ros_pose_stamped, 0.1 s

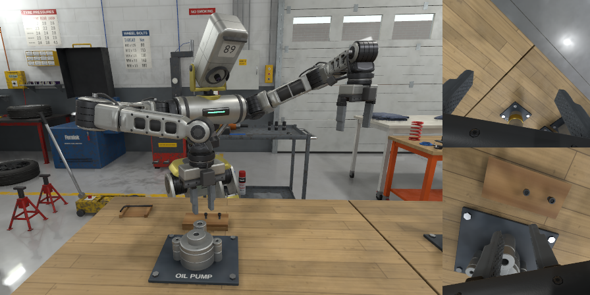R 440 -200 85, 1 0 -100, -1 100 0, 35. L 511 274 275, 0 0 -100, 0 100 0, 110. Base. Camera 986 -417 404, -86 43 -26, 45 89 -1
right_pose: {position: {x: 0.4396, y: -0.1997, z: 0.0854}, orientation: {x: -0.005, y: 1.000, z: -0.001, w: 0.003}}
right_gripper: {position: 0.0345}
left_pose: {position: {x: 0.5107, y: 0.2741, z: 0.2750}, orientation: {x: 0.001, y: -1.000, z: 0.000, w: 0.000}}
left_gripper: {position: 0.1100}
base: {forward: 0.0000, left: 0.0000, turn_left: 0.000}

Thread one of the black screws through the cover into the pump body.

right_pose: {position: {x: 0.4090, y: -0.1799, z: 0.0748}, orientation: {x: -0.098, y: 0.995, z: 0.000, w: -0.001}}
left_pose: {position: {x: 0.5109, y: 0.2738, z: 0.2752}, orientation: {x: 0.001, y: -1.000, z: 0.000, w: 0.000}}
